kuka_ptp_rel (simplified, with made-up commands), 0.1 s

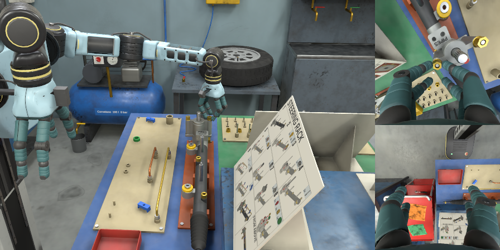R joints 30 120 -5 123 -52 97 116, 308 -361 411, 0 0 -100, 0 100 0, 112, tips 19 -66 131, 19 66 131, -19 66 131, -19 -66 131. L joints 76 34 -75 48 -103 87 163, 612 325 149, 0 0 -100, -87 49 0, 16, tips 19 15 131, 19 -16 131, -19 -17 131, -19 16 131. Torso joints 865. Base. Camera 594 -893 757, -5 88 -47, 100 6 0

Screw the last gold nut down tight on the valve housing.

L: PTP_REL {A1 0.15, A2 -0.37, A3 -0.13, A4 -0.65, A5 0.07, A6 -0.07, A7 -3.09}
L: GRIP(8.7)
L: SET_middle({middle_x 0.0, middle_y 1.3, middle_z 0.0})
L: SET_ring({ring_x 0.0, ring_y -1.7, ring_z 0.0})
